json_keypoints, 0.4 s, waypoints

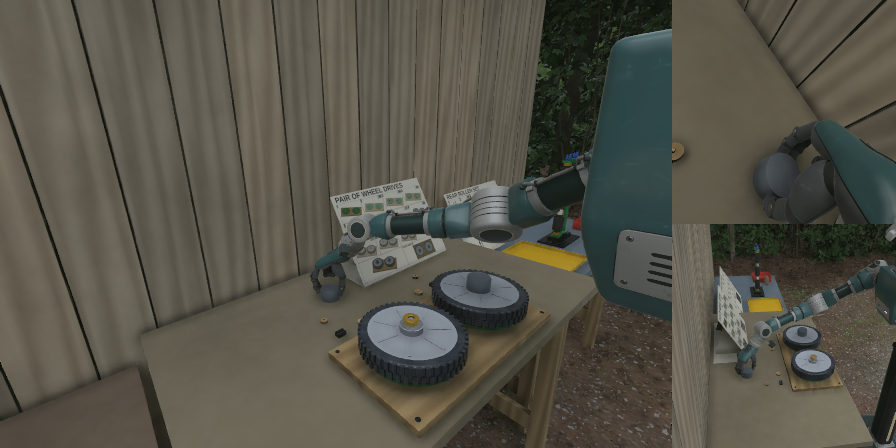R 726 -40 28, 0 0 -100, 86 50 0, 50, tips 15 15 124, 24 80 126, 6 80 125, -10 40 64, -21 39 58. Base. Camera 23 437 501, 77 -56 -31, -60 -80 -5
{"arm": {"points": [726.0, -39.6, 148.0, 696.2, -57.1, 27.9, 756.4, -21.9, 28.1], "thumb": [15.4, 15.1, 124.2], "index": [23.8, 79.7, 125.5], "middle": [6.4, 79.9, 125.2], "ring": [-9.9, 40.0, 63.7], "little": [-21.3, 39.0, 57.8]}, "base": [0.0, 0.0, 0.000]}

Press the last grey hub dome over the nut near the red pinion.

{"arm": {"points": [719.0, -39.4, 175.5, 695.9, -53.1, 55.4, 742.9, -25.3, 55.6], "thumb": [16.1, 31.8, 121.3], "index": [22.8, 69.6, 124.7], "middle": [6.4, 69.9, 123.2], "ring": [-9.8, 40.0, 59.0], "little": [-20.8, 39.5, 53.9]}, "base": [0.1, 0.1, 0.001]}
